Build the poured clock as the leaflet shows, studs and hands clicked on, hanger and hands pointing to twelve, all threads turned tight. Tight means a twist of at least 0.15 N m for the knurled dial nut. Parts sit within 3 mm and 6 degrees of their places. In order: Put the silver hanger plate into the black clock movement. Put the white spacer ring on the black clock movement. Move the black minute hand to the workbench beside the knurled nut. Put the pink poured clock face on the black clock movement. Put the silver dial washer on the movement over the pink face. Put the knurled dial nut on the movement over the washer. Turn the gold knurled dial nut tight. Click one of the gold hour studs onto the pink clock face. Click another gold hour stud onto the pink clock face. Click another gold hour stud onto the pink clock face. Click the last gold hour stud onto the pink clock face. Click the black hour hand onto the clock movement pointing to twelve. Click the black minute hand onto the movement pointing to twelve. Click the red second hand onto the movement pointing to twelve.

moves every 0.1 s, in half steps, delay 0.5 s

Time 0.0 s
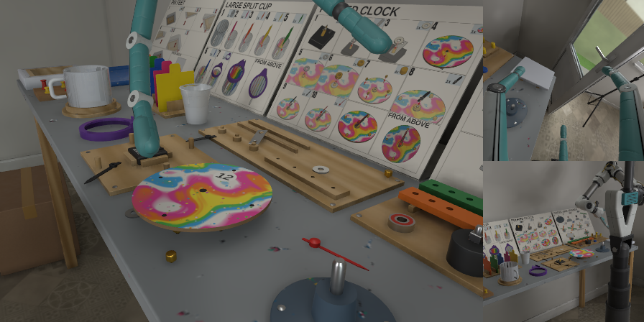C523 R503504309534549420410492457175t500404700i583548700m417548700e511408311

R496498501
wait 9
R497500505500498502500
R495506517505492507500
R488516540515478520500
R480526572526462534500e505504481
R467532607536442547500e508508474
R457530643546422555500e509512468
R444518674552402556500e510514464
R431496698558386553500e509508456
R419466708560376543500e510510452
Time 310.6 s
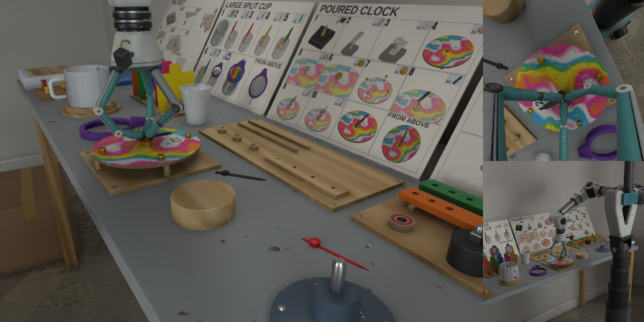C523 R460562416500600500414500551007t500491666i508505667m491506667e501445352

R498510500
R498516500
R498516500
R498516498
hold
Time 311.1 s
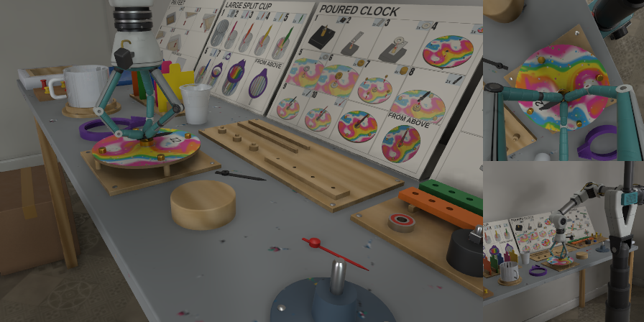C523 R460562416500600500414500550007t500491666i508505667m491506667e501445352

R498500502
R498498500
hold
hold
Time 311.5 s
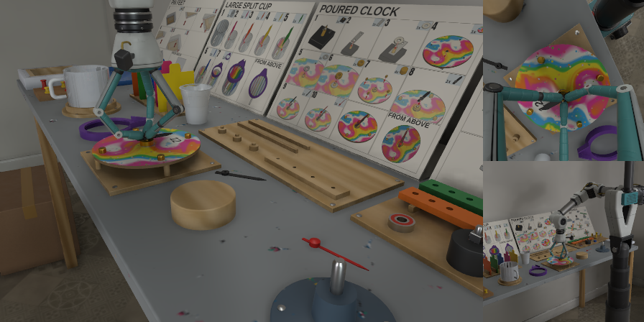C523 R460563417500600500414500551007t500491665i508505666m491506667e501445352

hold
hold
Rt500506498i492495496m511493493
Rt500502499i496498498m505497497
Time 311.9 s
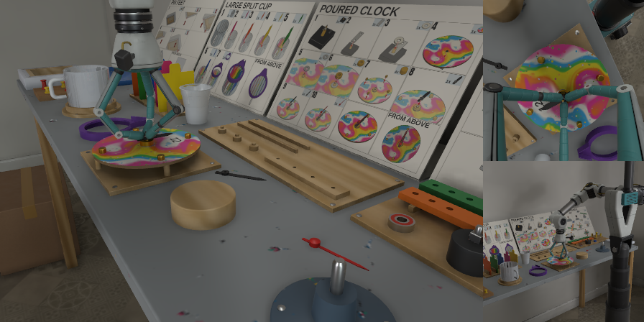C523 R460563417500600500414500550007t500491666i508505666m491506667e501445352

Rt500499500i500500501m500500501
Ri501500500m499501500
Rt500498500i502501500m498501500
Rt500497500i503502500m497501500
Rt500495500i504502500m497502500
Ri503502500
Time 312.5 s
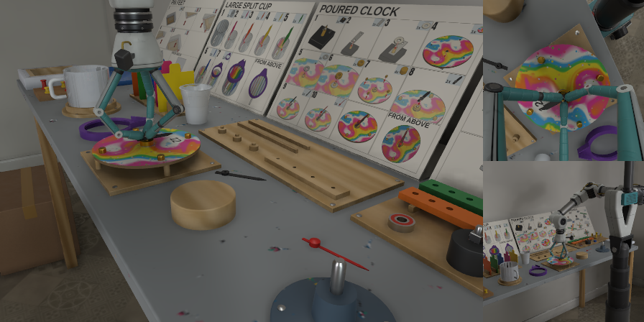C523 R460563417500600500414500550007t500491666i508505667m491506667e501445352

Rt500497501m499501500
Ri501500500m499500500
Rt500499501i501500500
Rt500499501i501500501
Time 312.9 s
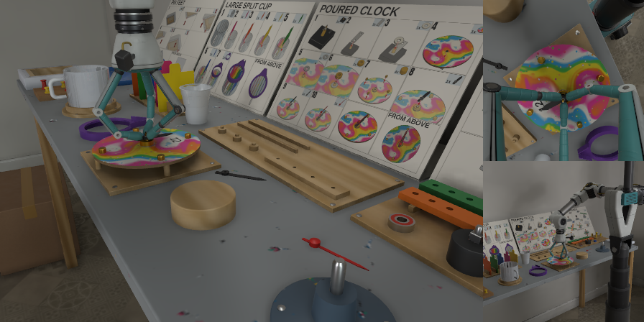C523 R460563416500600500414500550013t500489666i511507667m488507667e501445352

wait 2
R505484493509492494500
R516470487518482489500
R533466476535462478500
R547470468543444468500e539444433
R558480460546422460500e552478410
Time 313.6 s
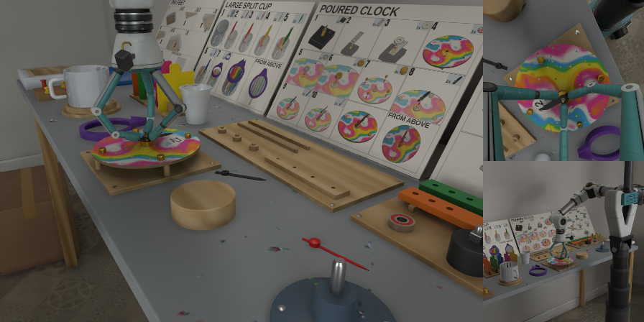C523 R460563417500600500414500550020t500484667i514508667m486509667e501445352

R568486458539408455500e553492402
R575492461522398452500e541478416
R579496465506392450500
R582498470488390453500e517462446
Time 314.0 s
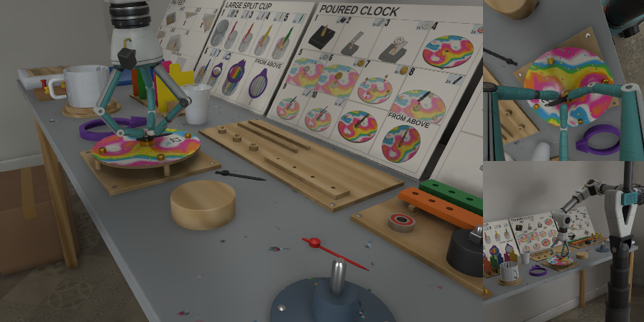C523 R464560415506599511409501541020t500484667i514508668m486509667e503440349

R580504470475390458500e521484442
R577514475465400471500e520496448
R569520478459410483500e510500474
R561526488452418494500e505516493
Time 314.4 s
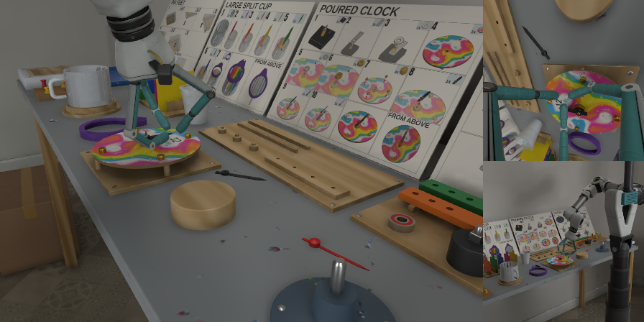C523 R477557410517591537403523489020t500484667i514508668m486509667e511434333

R548532498448426503500e507560503
R537542502445432511500e506602509
R521548503454448516500
R510550500466464514500
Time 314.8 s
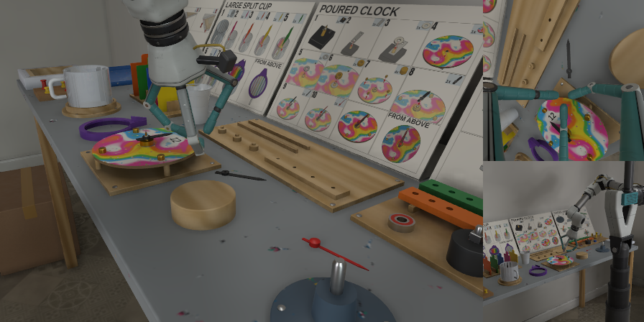C523 R489559405515594532429532438020t500484667i514508668m486509667e514432326

R500534502
R496518501492490503500
hold
hold
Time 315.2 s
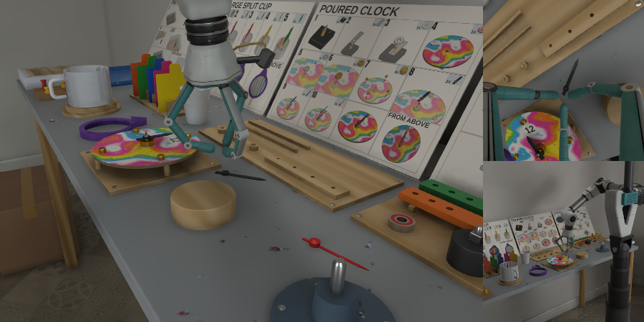C523 R496566403505600508456509411020t500484667i514508668m486509667e514443328

hold
hold
R498504502
R498512502
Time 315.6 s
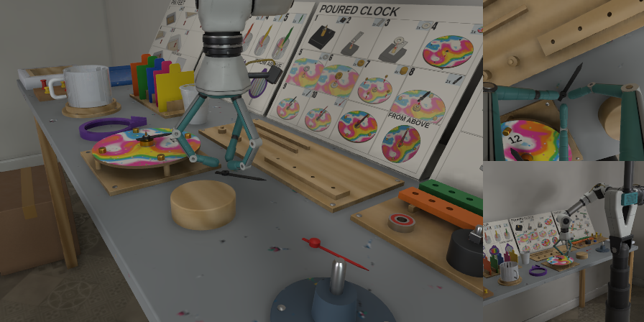C523 R496570403500600500464500407020t500484667i514508668m486509667e513448331

R498516502
R498516502
R498514502
R498512502
hold
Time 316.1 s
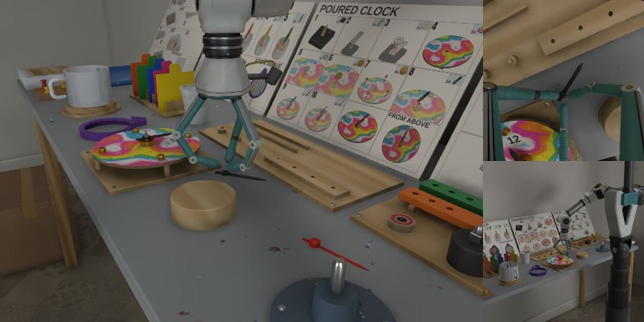C523 R496571403500600500464501407020t500484667i514508668m486509667e513449331

hold
hold
hold
R496498501498500500500t500503500i498499500m502498500
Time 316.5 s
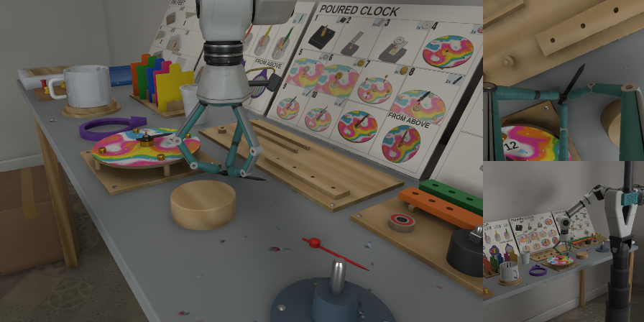C523 R496574403500600500464500407020t500484667i514508668m486509667e513451331

Rt500505500i496498500m504497500
Rt500505500i496498500
R498498500t500505500i496498500m504498500
Rt500499500i496497500m499500500
Rt500499500i496497500m499500500
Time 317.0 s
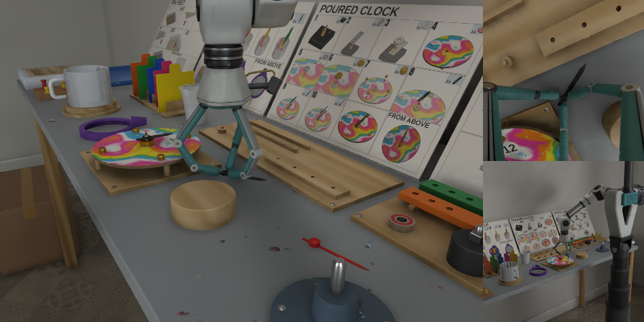C523 R496574403500600500464501407020t500484667i514508667m486508667e513451331

Rt500503499i498499499m503498499
Rt500506497i497498497m507497497
hold
hold
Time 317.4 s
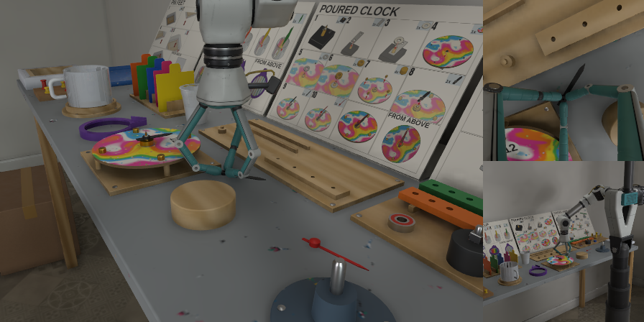C523 R496574403500600500464500407009t500490668i509505667m490506668e513451332

R496480501500496500500t500503499i495498497m505496497
R490458502500490500500t500504499i494498497m506496497
R471438511500478500500t500505497i494497496m507496496
R452432518500464500500i493497496m507495496
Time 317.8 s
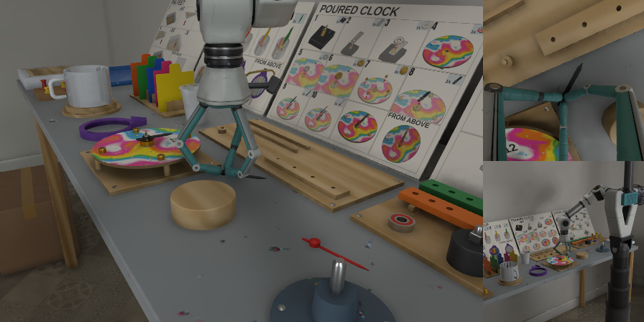C523 R496574403500600500464500407007t500491666i508504667m490506667e513451332

R435442525500456500500t500506496i492496495m508495495
R426454529500450500500i491496495m509494495
R422466531500450500500t500507496i491496494m510494494
R420476530500448500500t500508496i490495494m510493494
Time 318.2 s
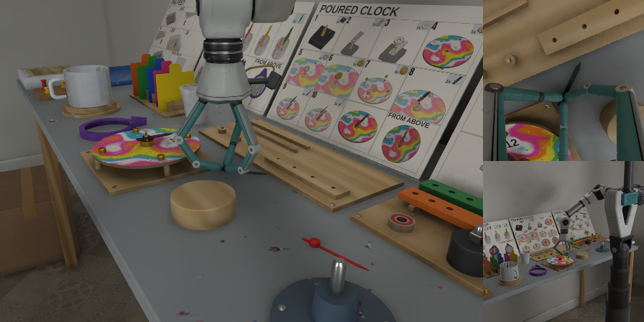C523 R495570403500600500468500405007t500492667i508504667m490506667e513449331

R418482532500448500500
R416484532500448500500
R414486532500450500500
R414488532500452500500e468498552
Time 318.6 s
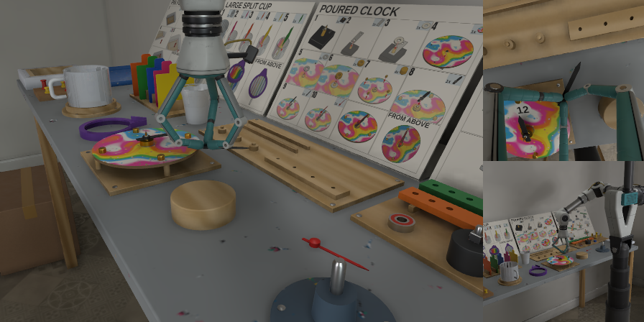C523 R485562407500600500492500400007t500492666i508504667m490506667e511444336

R420490532500458500500e468496550
R432492528500466500500
R452496518500478500500
R473498511
